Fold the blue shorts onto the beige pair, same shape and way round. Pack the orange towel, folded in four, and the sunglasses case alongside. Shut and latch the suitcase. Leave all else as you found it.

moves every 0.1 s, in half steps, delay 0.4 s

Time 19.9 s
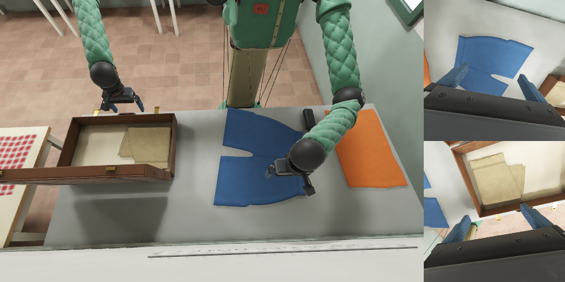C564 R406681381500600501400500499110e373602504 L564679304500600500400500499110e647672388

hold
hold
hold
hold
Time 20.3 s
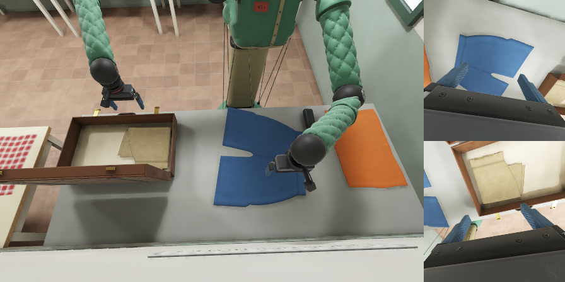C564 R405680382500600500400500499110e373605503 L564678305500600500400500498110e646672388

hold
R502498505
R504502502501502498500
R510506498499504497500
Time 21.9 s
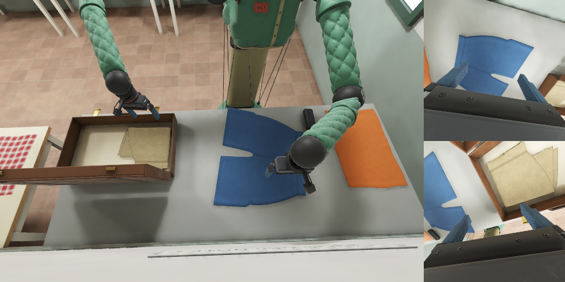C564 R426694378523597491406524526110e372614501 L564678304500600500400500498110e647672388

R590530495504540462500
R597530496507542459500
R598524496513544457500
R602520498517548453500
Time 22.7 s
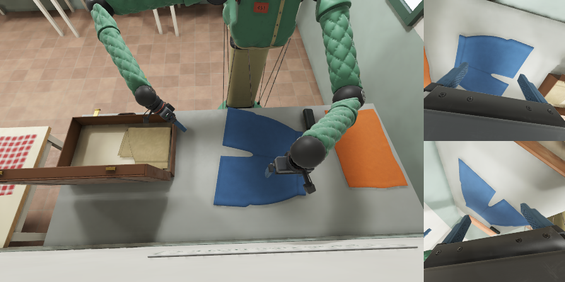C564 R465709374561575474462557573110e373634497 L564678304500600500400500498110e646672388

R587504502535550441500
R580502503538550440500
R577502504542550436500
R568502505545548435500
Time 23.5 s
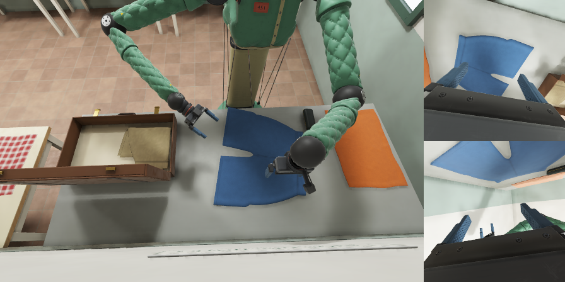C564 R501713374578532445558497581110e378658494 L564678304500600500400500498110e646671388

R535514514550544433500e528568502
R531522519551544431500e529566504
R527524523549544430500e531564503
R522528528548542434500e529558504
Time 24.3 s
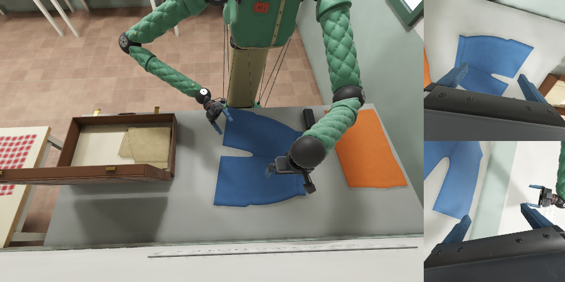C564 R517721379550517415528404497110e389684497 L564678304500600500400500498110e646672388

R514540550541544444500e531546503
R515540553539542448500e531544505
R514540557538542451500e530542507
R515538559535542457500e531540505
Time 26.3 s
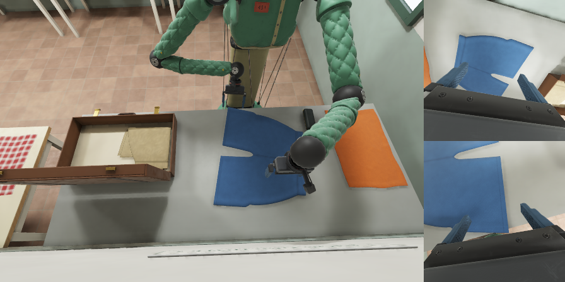C564 R530752435492579439400498509110e416720508 L564678304500600500400500498110e646671388

R503498508503502499500
hold
hold
hold
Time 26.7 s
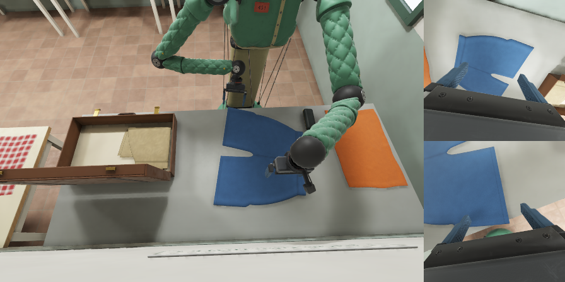C564 R531752439491582443401500516110e417721509 L564678304500600500400500498110e646671388

hold
hold
R503496503
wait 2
R504498502
hold
L503498503
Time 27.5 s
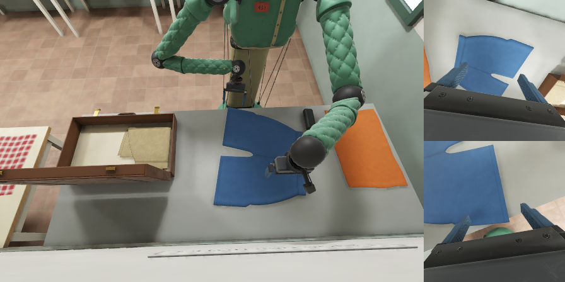C564 R531752439491582444401500516110e417721509 L564678304500600500400500498110e646671388

L508504510497500501500e513494500
R501498503500500500494 L515512520496500500494e539488502
L526522534493502501500e565488507
R503496503499500502489 L534530546493504501489e582486513
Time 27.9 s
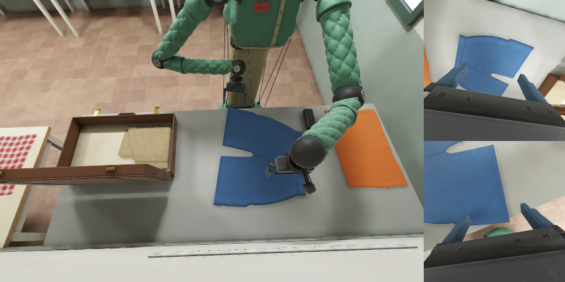C564 R531752439491582444401500516110e418721509 L564678304500600500400500498110e646672388

L540538553491504500500e595478517
R502498501500500500485 L542542557490502502496e601468520
L543546559490502502500e590490530
R500498500500500500494 L542546561490504502495e572520539
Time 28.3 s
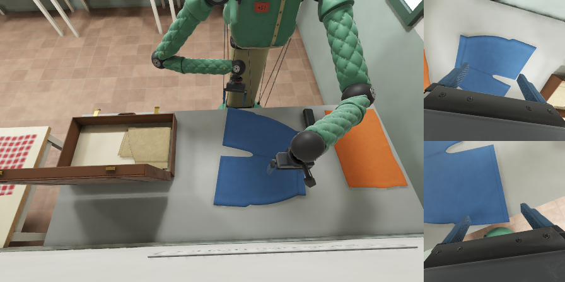C564 R531752439491582444401500516110e418721509 L568684311500600495400500500099e661669390

R501498503 L540548562490504502500e563534544
R501498503500500500495 L542542558490502502495
L543544559490502502500
R502498501499500502495 L543546559488504501495
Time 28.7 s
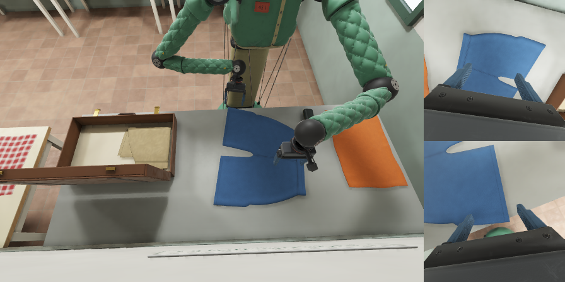C564 R531752439491582444401500516089e417721509 L577694323499599487400500502090e681668397

L543544559489504499500
R503498503500500500496 L543544559491504500495
R501498503 L542546558490504502500
R500498500500500500495 L542546558488502501495
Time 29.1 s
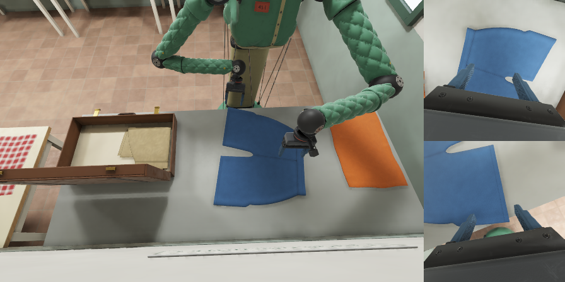C564 R531752439491582444401500516079e418721509 L586704336498598479400499505080e696675408

L542546561488502501500
R501498503498502499495 L541544560488504501495e555510558
L541544560489504499500e553506557
R501498503500500500495 L540544558491502500495e548508559
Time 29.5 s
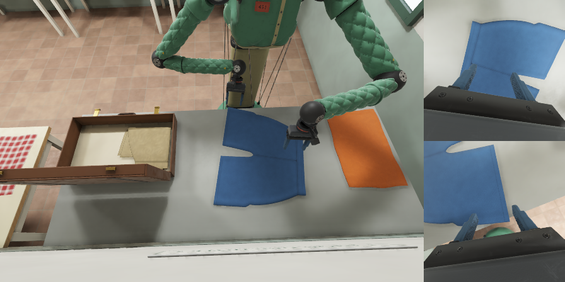C564 R531752439491582444401500516070e418721509 L595715348497596471400499507070e709680420

L540544558490502502500
R499498502499500502495 L541546560488504501495
L541544560488504501500
R499498502500500500495 L542544558489502499496
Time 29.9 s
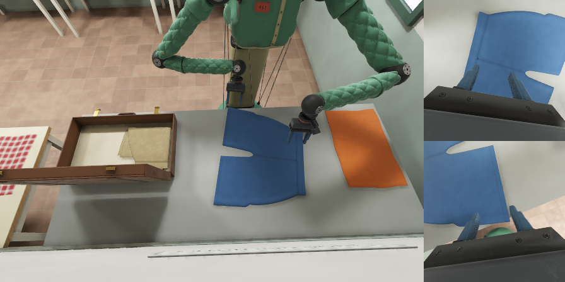C564 R531752439491582443401500517060e418721509 L604725361495593463400499509060e721681434

R500498500 L542544558489502499500
R500498500500500500495 L539544559488504501495
L537544559488504501500e539488564
R499498502500500500496 L537544559488504501496e536484560
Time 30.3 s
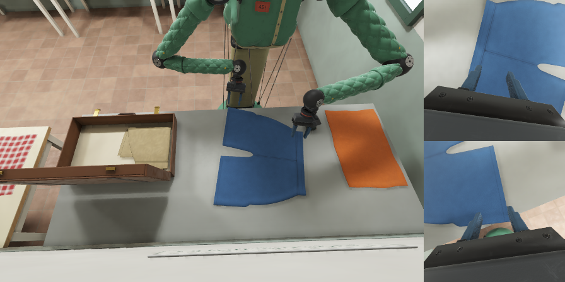C564 R531752439490582443401500517050e418721509 L614735374494589455401499512051e731682450

L536538552489502499500
L533534548491502500500
L523526537493502501500
L514518526
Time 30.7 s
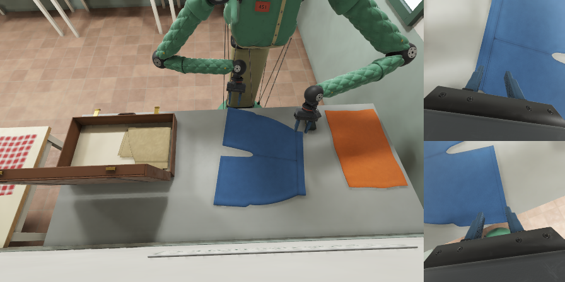C564 R531752439490582443401500517041e418722509 L622745386492585448401499515042e741680465

L507508514
L500500504498500499497
L497498501498500499497
hold
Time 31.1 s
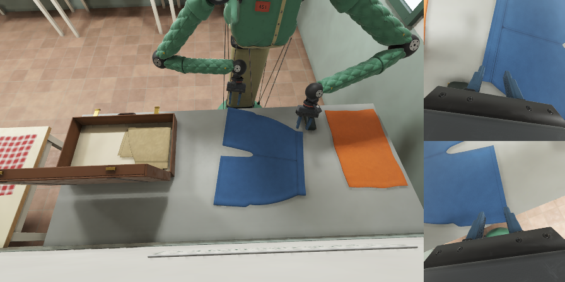C564 R531752439490582443401500517041e418722509 L628752394491582444401500516042e745678474

hold
hold
hold
hold
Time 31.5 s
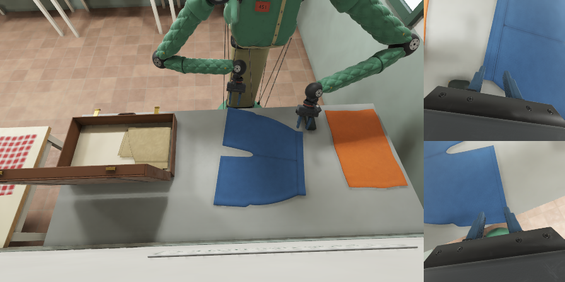C564 R531752439490582443401500517041e418722509 L628752395491582443401500516039e745678475

hold
R495500502 L497494503
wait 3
R499504502 L499504502
R497512501 L499512502
R497522501 L497522501
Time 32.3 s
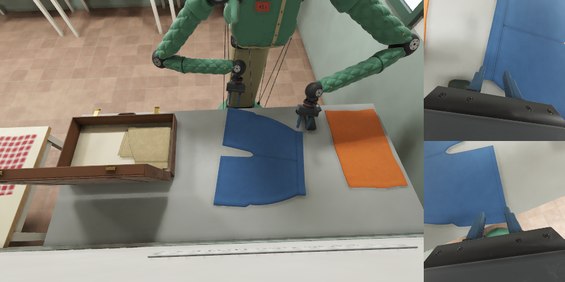C564 R531752439490582443401500517041e418721509 L628752395491582443401500516039e745678475

R500530500 L497530501
R502536501 L497536501
R500540500e498498499 L497538501
R500538500e497498497 L497536501502502501500
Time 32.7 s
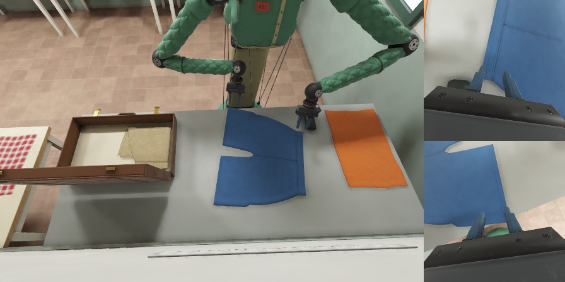C564 R531754439490582443401499517041e417721510 L628754395491582443401500516039e744679475

R498532499 L497532501
R500524500 L499524502500500500500
R499516502 L499516502
R499506502
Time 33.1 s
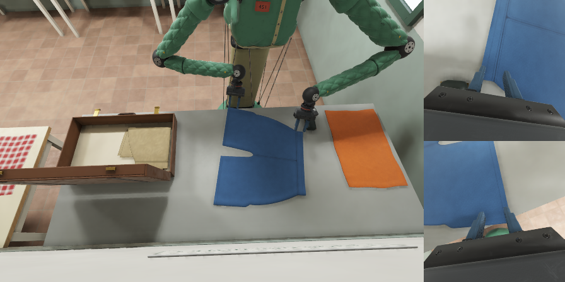C564 R531763438490582443401499517041e418721510 L628763395491582443401500516039e743683475

hold
hold
R497500501 L497500501
hold
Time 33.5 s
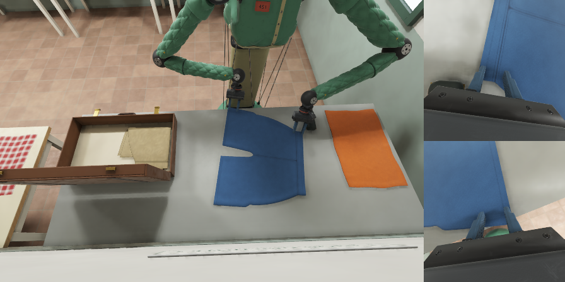C564 R531768438490582443401499517041e418722511 L628768394490582444401500516039e742685476

R499500502 L499502502
R499500502 L499502502
R499502502 L499502502
R497502501500500500497
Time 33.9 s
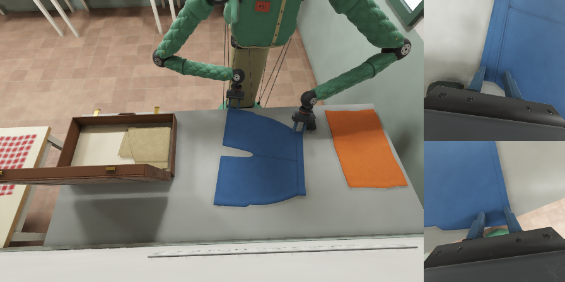C564 R531768438490582443401500517041e418722511 L628768394490582444401500517039e742685476

R499502502501500498490 L497502501500500500495
R501502503 L495502502
R502502501 L494500504500500500490
R503500499 L494502504
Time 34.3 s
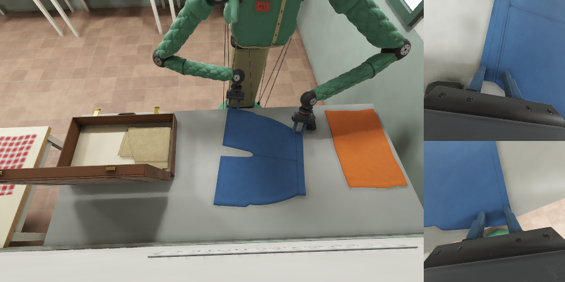C564 R531769438490582443401500517041e418722511 L628769394490582444401500517039e741685476

R504500500500500500493 L495502502500500500496
R504500502 L494502504
R504500502500500500497 L492502503500500500494
R504502502 L492502503
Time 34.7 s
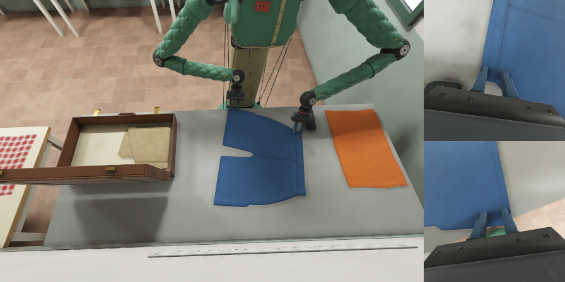C564 R532769438491582444401500517031e419722511 L627769395490582443401500517030e741686476

R504502502500500500494 L494502504502500501495
R504502502 L494502504
R504500500500500500495 L494502504500500500494
R504502500 L492502503
